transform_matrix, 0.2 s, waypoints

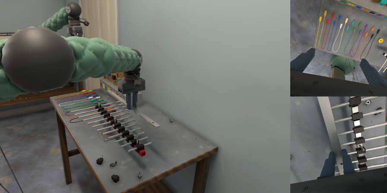R 773 7 187, 0 0 -100, -92 -39 0, 17. L 491 535 368, 0 0 -100, 47 -88 0, 110. Camera 674 -834 577, 17 91 -38, 98 -17 3
right matrix: 0.394 -0.919 0.005 0.773 -0.919 -0.394 -0.002 0.007 0.003 -0.004 -1.000 0.187; gripper: 0.017
left matrix: 0.885 0.466 -0.001 0.491 0.466 -0.885 0.003 0.535 0.001 -0.003 -1.000 0.368; gripper: 0.110

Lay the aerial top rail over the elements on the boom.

right matrix: 0.393 -0.919 -0.004 0.725 -0.919 -0.393 -0.003 -0.014 0.002 0.005 -1.000 0.184; gripper: 0.000
left matrix: 0.885 0.465 -0.001 0.490 0.465 -0.885 0.003 0.535 0.000 -0.003 -1.000 0.368
